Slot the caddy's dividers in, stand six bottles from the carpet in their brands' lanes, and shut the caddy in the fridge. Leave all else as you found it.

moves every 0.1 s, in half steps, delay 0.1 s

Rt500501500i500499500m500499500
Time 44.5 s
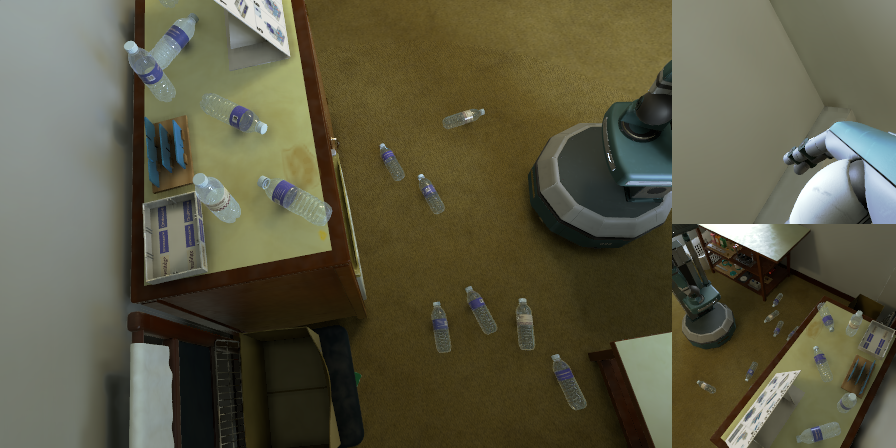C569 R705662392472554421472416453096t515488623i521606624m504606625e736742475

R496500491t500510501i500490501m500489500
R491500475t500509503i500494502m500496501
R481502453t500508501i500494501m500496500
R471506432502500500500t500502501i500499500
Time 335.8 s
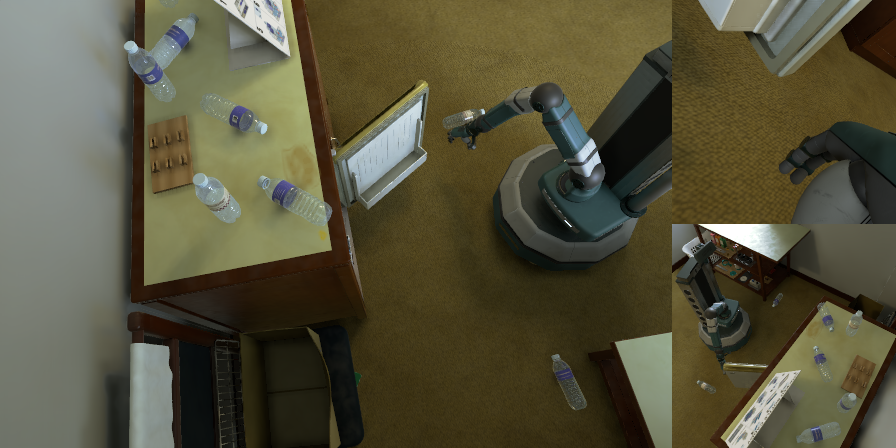C569 R598953514525597500416522550075t515502625i521592625m504592625e642819472

R511516542510440472500
R511516542510438472500
R514516541507438473500
R514516541507438475500
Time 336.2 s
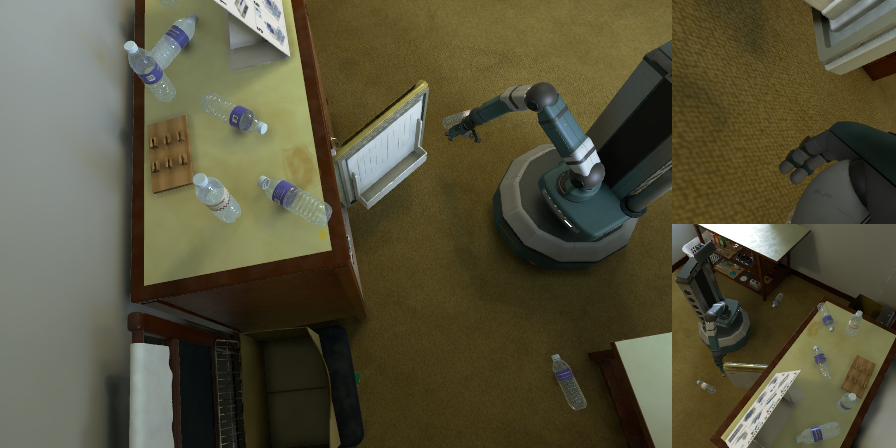C569 R601956524540589522409539511075t515502625i521592625m504592625e640825477

R515516543504438476500
R517518544504438476500
R517518544502436478500
R517516544501436480500
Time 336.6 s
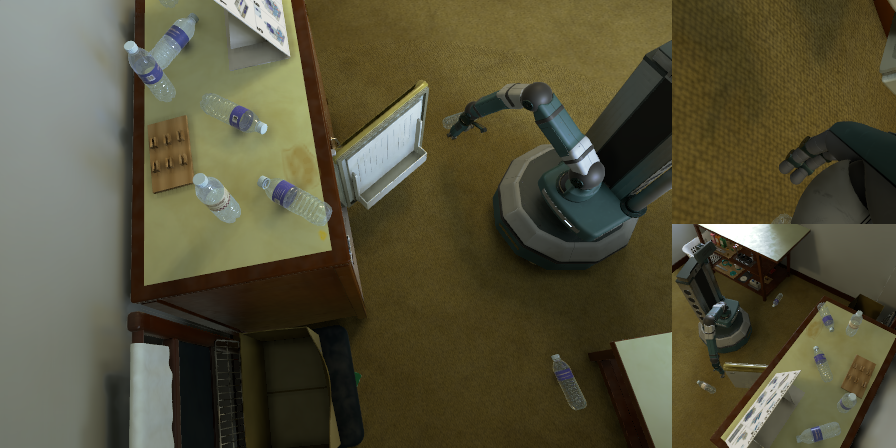C569 R604960534540580544422555470075t515502625i521592625m504592625e640831482

R519516545499436481500
R521516545497436481500
R521516545496436482500
R522516547496434484500
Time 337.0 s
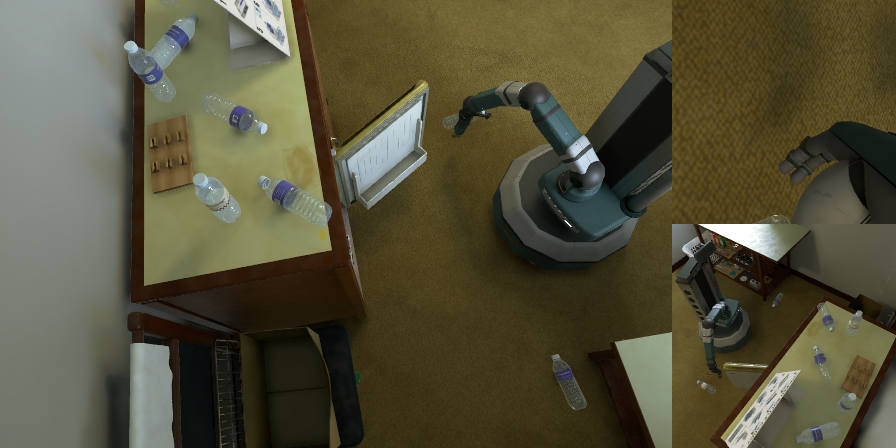C569 R608963545526577559453563438075t515502625i521592625m504592625e640838488

R522516549493434486500
R522516549491436487500
R522516549490436489500
R520514547489440493500
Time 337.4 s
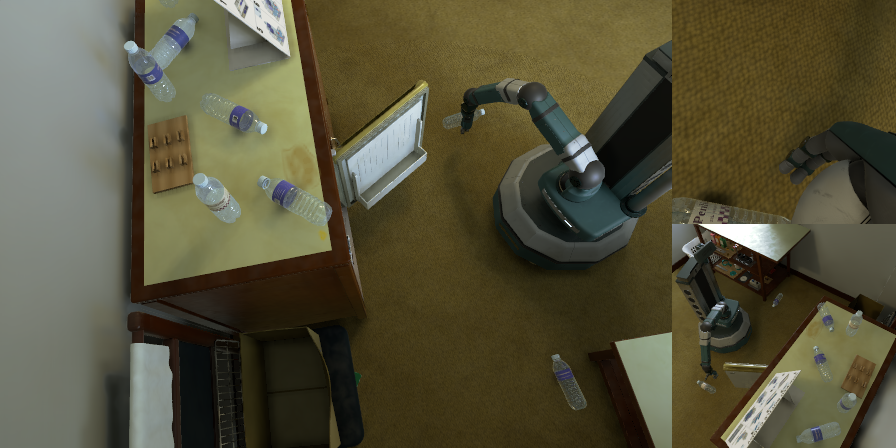C569 R612967556503579561495561421075t515502625i521592625m504592625e643846494

R518512542491446495500
R513510530492460498500
R509506519494476498500
R504502509498488499500
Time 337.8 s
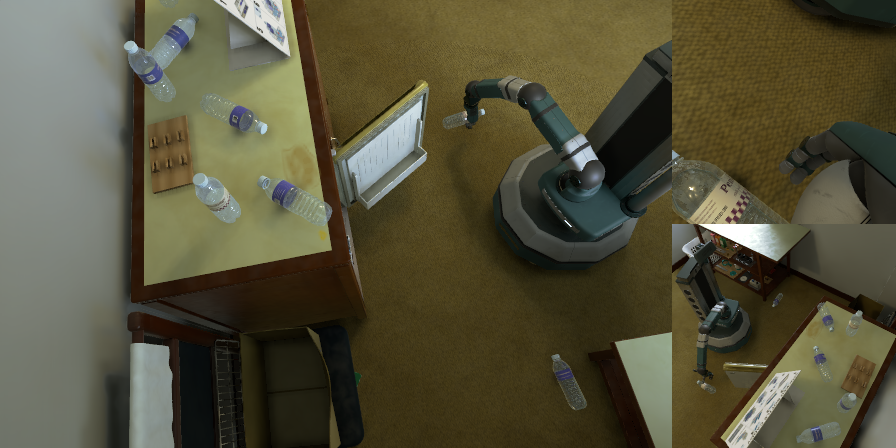C569 R614969562487583555521556420075t515502625i521592625m504592625e645852498

hold
hold
hold
R499506502500502500500
R500516506
